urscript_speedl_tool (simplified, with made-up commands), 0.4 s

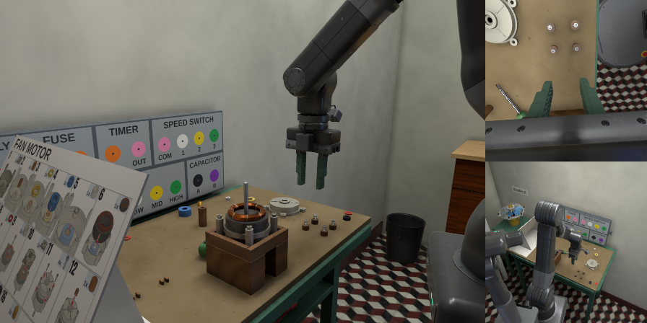R 153 230 735, 0 100 -1, 75 0 -66, 38. Base. Camera 381, 0 24 97, 100 1 0

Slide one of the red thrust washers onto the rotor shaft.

speedl(in_tool([0.220, 0.013, 0.091, 0.00, 0.00, 0.00]), a=5)
rq_move(168)
set_base([0.000, 0.000, 0.000])
